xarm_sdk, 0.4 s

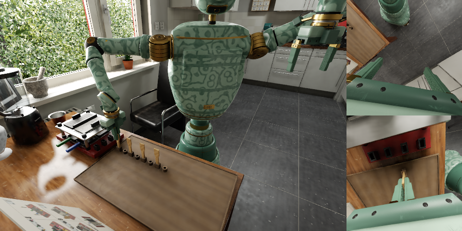R 221 -473 94, 0 0 -100, -81 59 1, 4. L 404 232 454, 0 0 -100, 0 100 0, 110. Base. Camera 925 -272 595, -87 9 -49, 11 99 0
right.set_servo_cartesian([221.1, -472.7, 94.0, 179.7, 0.1, -126.1])
right.set_gripper_position(33)
left.set_servo_cartesian([404.2, 232.3, 453.8, -179.8, 0.1, -180.0])
left.set_gripper_position(850)
base.move(0.0, 0.0, 0.0)

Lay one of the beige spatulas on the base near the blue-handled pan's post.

right.set_servo_cartesian([220.6, -475.1, 140.1, 179.8, 0.1, -126.1])
right.set_gripper_position(0)
